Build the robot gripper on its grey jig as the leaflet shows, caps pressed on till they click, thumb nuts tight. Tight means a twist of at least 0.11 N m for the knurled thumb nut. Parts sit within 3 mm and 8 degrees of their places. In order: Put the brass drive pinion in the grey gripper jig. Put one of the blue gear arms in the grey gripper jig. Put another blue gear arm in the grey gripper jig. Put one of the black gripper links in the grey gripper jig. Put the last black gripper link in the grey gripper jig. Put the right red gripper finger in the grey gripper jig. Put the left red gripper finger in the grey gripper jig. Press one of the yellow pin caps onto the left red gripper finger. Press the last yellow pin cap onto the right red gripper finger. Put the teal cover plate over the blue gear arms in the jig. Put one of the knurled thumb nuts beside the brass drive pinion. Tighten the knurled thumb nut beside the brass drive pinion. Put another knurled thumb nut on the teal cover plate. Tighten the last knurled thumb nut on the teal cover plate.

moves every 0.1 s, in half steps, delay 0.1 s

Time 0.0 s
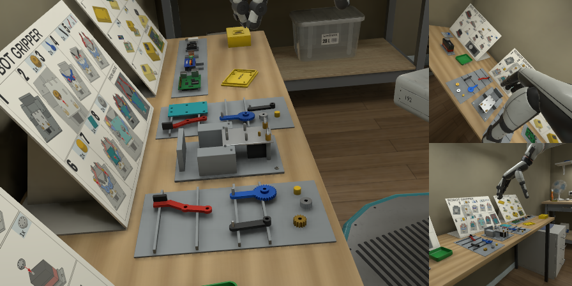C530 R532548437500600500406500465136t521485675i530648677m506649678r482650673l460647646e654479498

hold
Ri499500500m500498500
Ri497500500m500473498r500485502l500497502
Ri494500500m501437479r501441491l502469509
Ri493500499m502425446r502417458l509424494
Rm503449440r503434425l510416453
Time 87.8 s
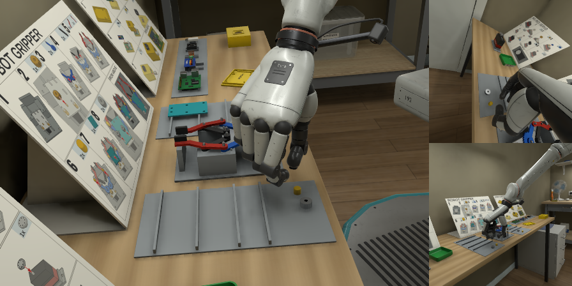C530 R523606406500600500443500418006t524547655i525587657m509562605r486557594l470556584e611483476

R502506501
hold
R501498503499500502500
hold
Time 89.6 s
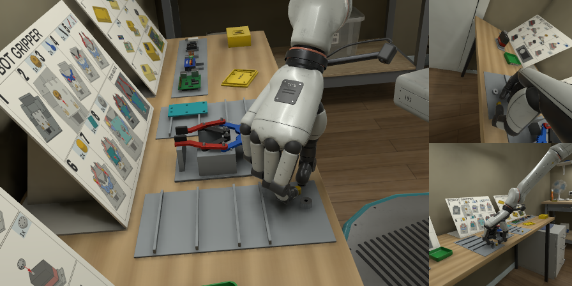C530 R525612404499600500443499418006t524547655i525587657m509562605r486557594l470556584e609484474

Rt500504500i500495500
Rt500503500i501494500
Ri501494500
Rt500503500i501494500
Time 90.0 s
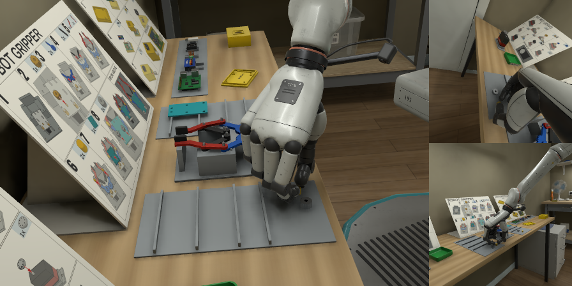C530 R525612404499600500443499418000t524552655i526581657m509562605r486557594l470556584e609484474

Rt500500499i500498499
Rt501502498i501497497m500500498r500500498l500500499
Rt501504497i501496496m500499495r500500496l501500496
Ri500496498r500500496
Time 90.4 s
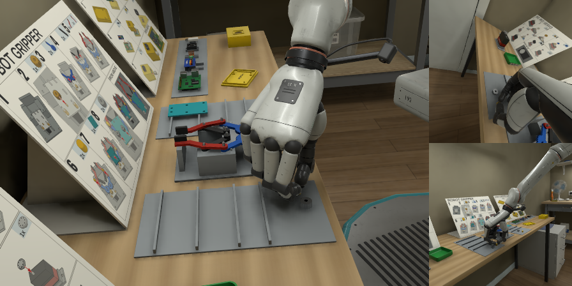C530 R525612404499600500443499418000t524552655i526578657m509562605r486557594l470556584e609484474

Rt501505498m500500495r500500496l501501496
Rm500500495r500500496l501501496
Rm500500496r500501496
Rm500500496r500501496l500501497
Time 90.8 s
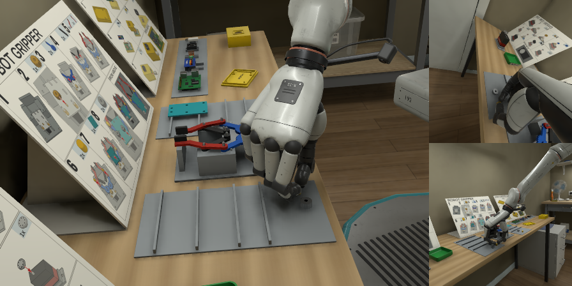C530 R525612404499600500443499418000t524552655i526578657m509562598r486557588l470557579e609484474

Rm500500496r500501496l500501497
R501494503m500500496r500501496l500501497
R498488503m500501496r500501496l500501497
R491480509500502500500
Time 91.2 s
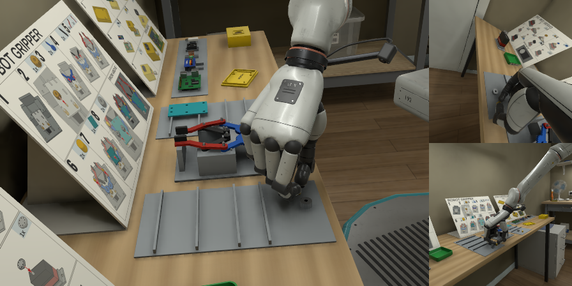C530 R525612404499600500443499418000t524552655i526578657m509562593r486558583l470558575e610483474

R482472515m500502498r499502498l500501499
R470466525500504500500
R458460534
R447456542500504500500r500502499
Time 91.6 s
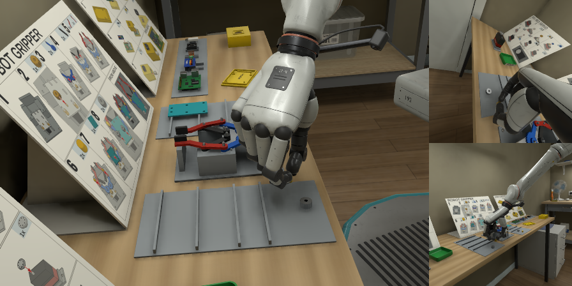C530 R521607407499600500442499419000t524552655i526578657m509564589r486559580l469559572e611483476

R436454549500506500500
R435460551500506500500
R440468547500506500500
R450478541500506500500
